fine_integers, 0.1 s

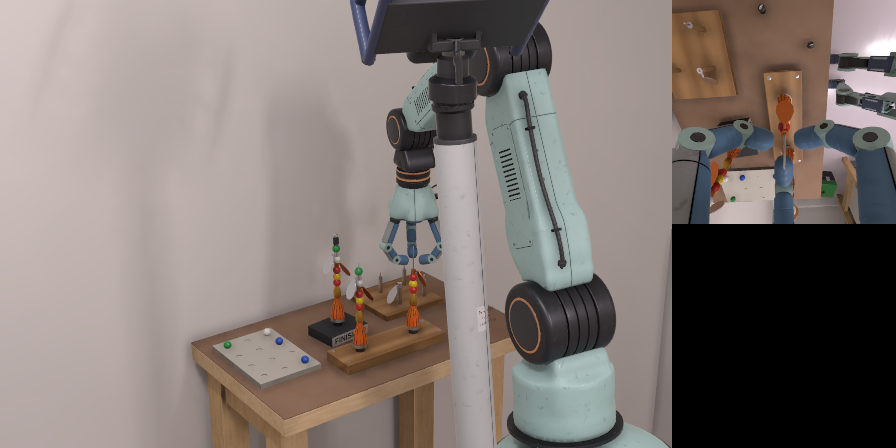R 416 -86 161, 0 0 -100, -82 57 0, 22, tips 0 -19 132, 17 9 133, -17 9 133. Base. Camera -991 1041 937, 77 -53 -36, -57 -82 -2
41581,-8647,16148,14585,-27803,57,2215,0,-1894,13238,1674,918,13272,-1674,938,13268,0,0,0

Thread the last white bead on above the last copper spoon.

42097,-8005,20448,14576,-27789,36,2257,0,-1931,13295,1681,933,13266,-1682,953,13261,-3,-2,0
